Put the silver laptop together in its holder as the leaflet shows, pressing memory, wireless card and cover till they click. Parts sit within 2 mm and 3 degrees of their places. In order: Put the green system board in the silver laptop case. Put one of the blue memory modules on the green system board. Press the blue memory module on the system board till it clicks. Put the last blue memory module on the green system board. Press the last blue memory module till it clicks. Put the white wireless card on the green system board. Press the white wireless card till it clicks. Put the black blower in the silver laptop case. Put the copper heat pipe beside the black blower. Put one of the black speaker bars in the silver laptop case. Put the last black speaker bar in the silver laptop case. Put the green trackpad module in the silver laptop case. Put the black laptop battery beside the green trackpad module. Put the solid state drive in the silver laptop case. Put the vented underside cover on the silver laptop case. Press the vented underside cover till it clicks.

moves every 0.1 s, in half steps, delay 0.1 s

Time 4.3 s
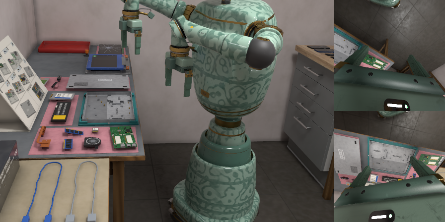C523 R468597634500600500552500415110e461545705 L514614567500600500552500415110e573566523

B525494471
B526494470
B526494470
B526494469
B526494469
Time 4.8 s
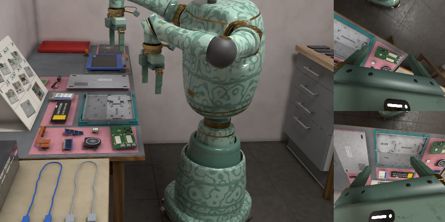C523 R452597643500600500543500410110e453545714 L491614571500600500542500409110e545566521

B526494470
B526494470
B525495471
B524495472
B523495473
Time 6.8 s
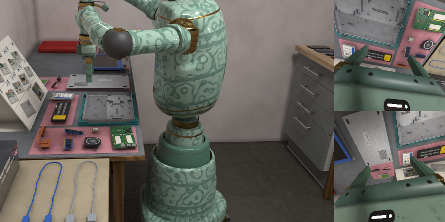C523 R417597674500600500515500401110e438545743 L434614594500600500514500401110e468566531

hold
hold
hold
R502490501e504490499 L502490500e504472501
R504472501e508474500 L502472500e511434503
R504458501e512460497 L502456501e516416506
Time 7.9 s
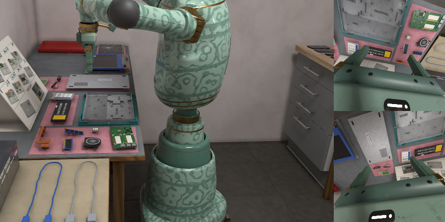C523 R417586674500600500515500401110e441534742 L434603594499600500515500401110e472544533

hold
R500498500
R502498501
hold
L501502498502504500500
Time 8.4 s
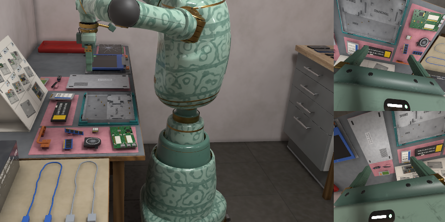C523 R417587674500600500515500401110e441533742 L434603594499600500515500401110e473543533

L503510495504508499500
L506518492508516498500
L509528487512524499500
L512536482515530500500
L514542476517534502500
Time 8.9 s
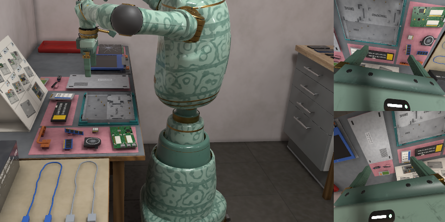C523 R417587674500600500515500401110e441533742 L435610591501600509497509400110e477551528

L518550466517538504500e551564458
L524554457516542506500e563568457
L532558447515544511500e575558460
L538560439512546514500e584550464
L544558431506548515500e591540469
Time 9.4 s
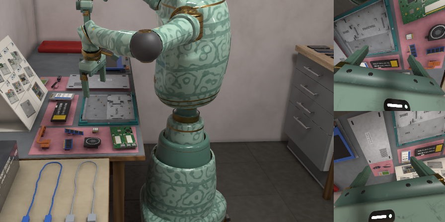C523 R417587674500600500515500401110e441533742 L441623580500598522462520410110e490564519

L551554423500548515500e594528474
L557550417493548514500e595510478
L563542414489548513500e593494485
L563534416486550510500e588482488
L564526420483548506500
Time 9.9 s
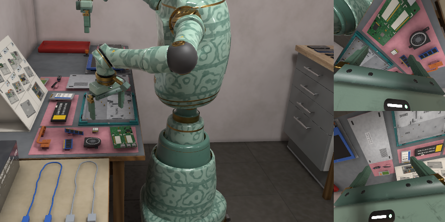C523 R417587674500600500515500401110e441533742 L456637558497598518424510436110e516569512

L560518427483546504500
L554510435482542503500
L546504445484536500500
Re500502500 L537500458487530499500e528470503
L526500471491522498500e517476502
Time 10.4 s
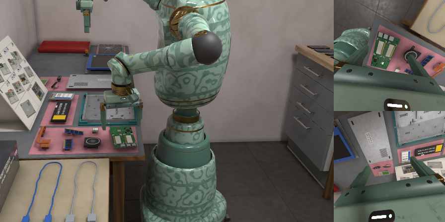C523 R417587674500600500515500401110e441533742 L470640540499600504405500469110e532561512

L514500482493514498500e505486503
L506498492
hold
hold
hold
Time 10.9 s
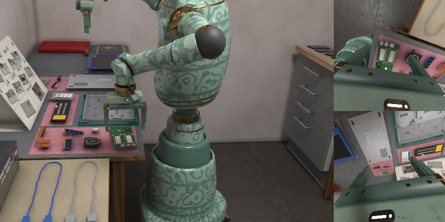C523 R417587674500600500515500401110e441534742 L473640537500600500403500477110e534557512

hold
R501500498
R504502493495500497500
R511506485490502494500e499506504
R517508479483504490500e500510508
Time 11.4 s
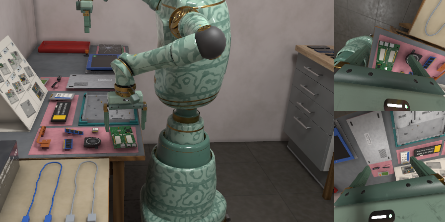C523 R418587672502600498515498401110e441534742 L473640537500600500403500477110e534557512

R523508469478504487500e499518511
R527508460473506482500e496524509
R531504453467510477500e497528513
R536498447462514473500e498534517
R539490441457518470500e499540519
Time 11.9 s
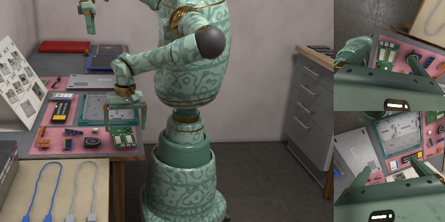C523 R426589661519593470503469405110e440541745 L473640537500600500403500477110e534557512

R538478437452522465500e502542522
R533464434448528458500e504546526
R523450436446536452500e507550527
R510436442446542443500e509552529
R492424452447548437500e514550531
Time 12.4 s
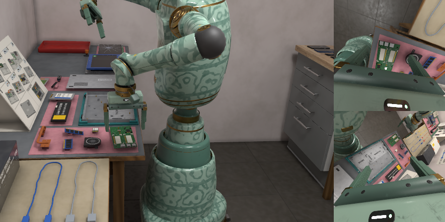C523 R433580645534562429465439429110e441550750 L473640537500600500403500477110e534557512

R468418465447552431500e516554529
R444420483448558425500e520554530
R420430504450562418500e528554536
R397444526455566412500e529550532
R380470547458566408500e533550533
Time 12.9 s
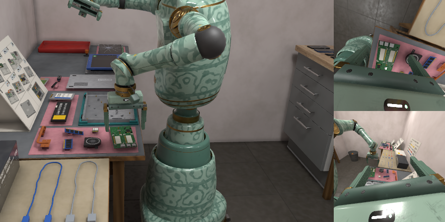C523 R419560640509504400406467490110e446563758 L473640537500600500403500477110e534557512

R371502568461568405500
R372536588467568401500
R384570604470568400500
R403602613476568399500e540532529
R431628619481564400500e542528528
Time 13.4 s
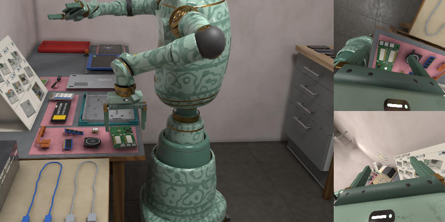C523 R386568661445496417430556544110e456574767 L473640537500600500403500477110e534557512

R463648621485562401500e545522530
R496654621490560405500e544518526
R529654614495558408500e541512523
R556646607500554411500e538506521
R577632600504550417500e534502518
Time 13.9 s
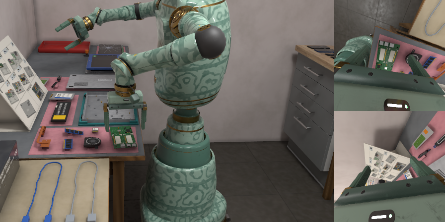C523 R383607692428551453526583549110e467579774 L473640537500600500403500477110e534557512

R591612590505546424500e531500517
R597592581507542432500e529498515
R601574573511538437500e526496514
R599556566515532445500e524496513
R593542559514526451500e518496508
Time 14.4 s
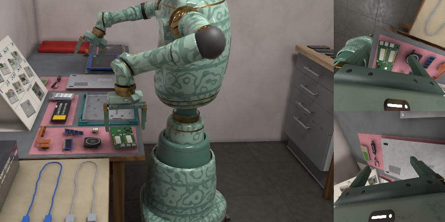C523 R408633714462590480585543530110e476579779 L473640537500600500403500477110e534557512

R585530551514522457500e517496508
R577520542513518464500e514496507
R565512537513514470500e512496505
R553508530511510477500e509496504
R541504523510508483500
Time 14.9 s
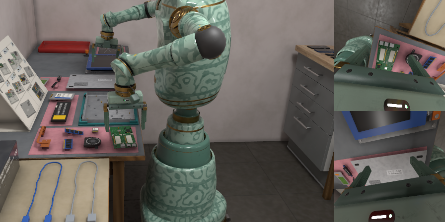C523 R428640726492600496598508517110e481577781 L473640537500600500403500477110e534557512

R529502515507506488500
R515500509
R505500503501500496500
R502500500
hold
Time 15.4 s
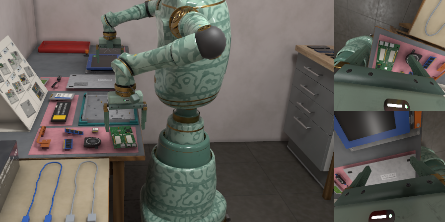C523 R433640729500600500599500514110e482576782 L473640537500600500403500477110e534557512

hold
E502501
E519512
E546530
E573546
E582552
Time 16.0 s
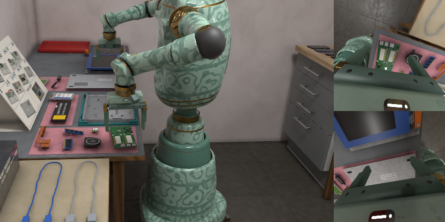C523 R433640729500600500599500514110e482576782 L473640537500600500403500477110e534557512

E568543
hold
hold
hold
hold
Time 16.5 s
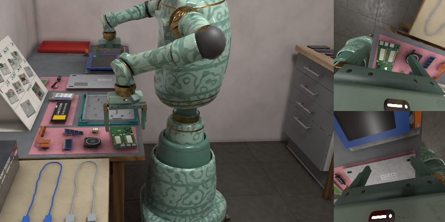C523 R433640729500600500599500514110e482576782 L473640537500600500403500477110e534557512

hold
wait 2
L502510500500500500460
L506522501500500500460
L508534499500500500474
L510542497
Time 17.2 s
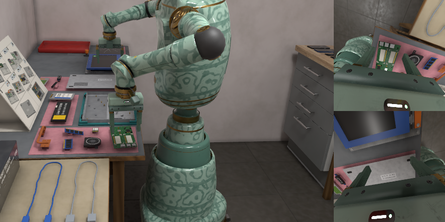C523 R433640729500600500599500514110e482576782 L473643537500600500403500477070e534558512

L508538499
L506528501
L504516501
L502508500
hold
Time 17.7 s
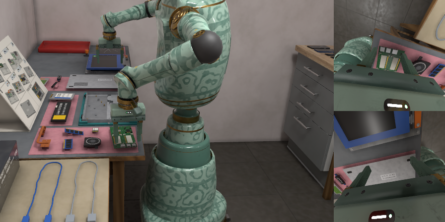C523 R433640729500600500599500514110e482576782 L475652537500600500403500477066e532561512

hold
L500500500
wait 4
L502508500500500500494
L504516501500500502500
L502520502
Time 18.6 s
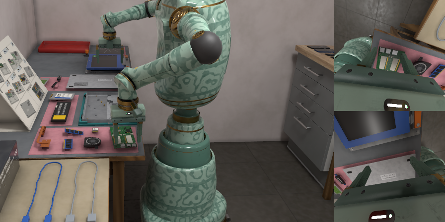C523 R433640729500600500599500514110e482576782 L475653537500600500403500477060e532561512

L502516500
L502508500
L500502500
hold
hold
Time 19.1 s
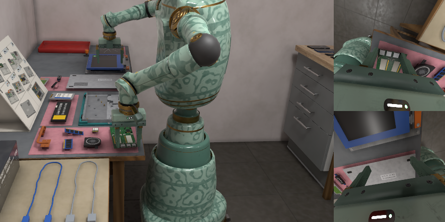C523 R433640729500600500599500514110e482576782 L475656537499600500403499477060e531563512

L500500500500498500486
hold
L502498500500500500500
hold
hold
L500500500500500500494
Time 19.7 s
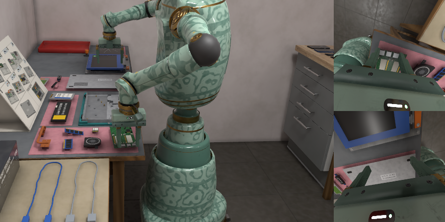C523 R433640729500600500599500514110e482576782 L475656537499600500403499477051e531563512

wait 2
L500486502
L495470505
L485456520
L474450539500502500500
L459466561500504500500
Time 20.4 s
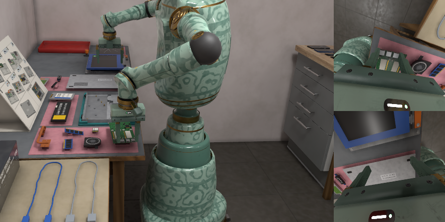C523 R433640729500600500599500514110e482576782 L474651539499600499403499477051e531562512

L449488576502504500500
L444498583502504500500
L443498585500504500500e415570516
L443498587500506500500
L441500587502506500500
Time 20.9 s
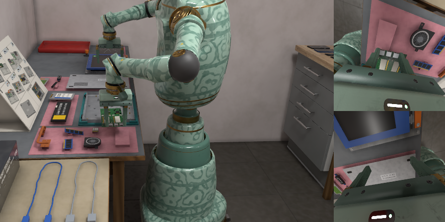C523 R433640729500600500599500514110e482576782 L461646558500600499402500480051e515577513

L443500585502504500500
L445500585502504502500
L448504579502504502500
L456514568502504500500
L469524546
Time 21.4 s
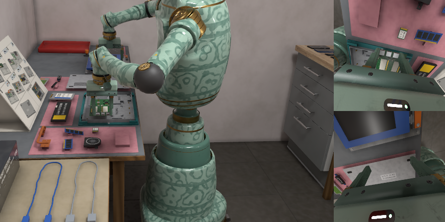C523 R433640729500600500599500514110e482576782 L445647581500600500401500485051e491591525

L482528526500502502500
L494522513
L499514506
hold
hold
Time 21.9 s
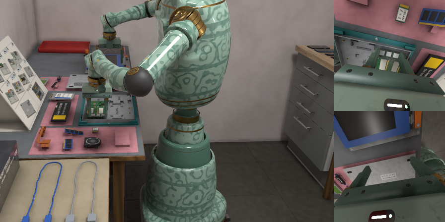C523 R433640729500600500599500514110e482576782 L440653589499600500401499486051e484596531

hold
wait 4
L500504498
L499510496
L499512496
L500510498
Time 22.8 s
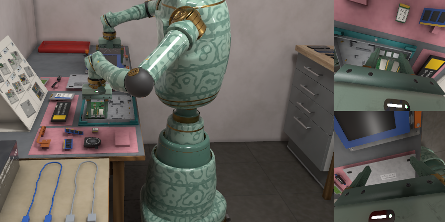C523 R433640729500600500599500514110e482576782 L440654588499600500401499486051e485597531

L502508500
L502506500
hold
hold
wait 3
L500500500500500500510
